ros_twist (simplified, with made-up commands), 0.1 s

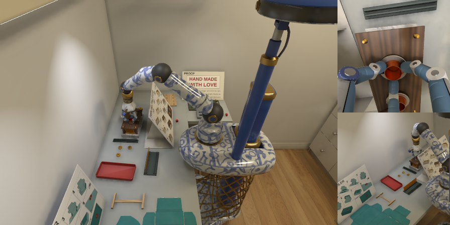R 545 -217 108, 0 0 -100, 77 -63 0, 29, tips 0 -23 146, 19 11 146, -20 11 146. Base. Camera 308 827 993, -1 -78 -62, -100 1 1

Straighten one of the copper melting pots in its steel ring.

twist: {linear: {x: 0.000, y: 0.000, z: 0.000}, angular: {x: 0.00, y: 0.00, z: 0.00}}
gripper: {position: 0.038}
thumb: {thumb_x: 0.000, thumb_y: -0.050, thumb_z: -0.001}
index: {index_x: 0.051, index_y: 0.027, index_z: 0.001}
middle: {middle_x: -0.040, middle_y: 0.025, middle_z: 0.000}
cmd_vel: {linear: {x: 0.000, y: 0.000}, angular: {z: 0.00}}
